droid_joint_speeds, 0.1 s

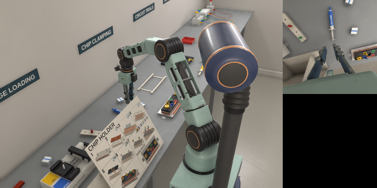R joints 31 36 6 81 -4 63 -24, 532 -255 166, -1 0 -100, 1 -100 0, 28. Torso joints 388. Base. Camera -165 788 1011, 43 -72 -55, -87 -49 -4

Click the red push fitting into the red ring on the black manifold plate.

[-0.40, 0.16, 0.03, -0.23, -0.03, 0.08, 0.42, 0.80, 0.000, 0.000, 0.000, 0.00]
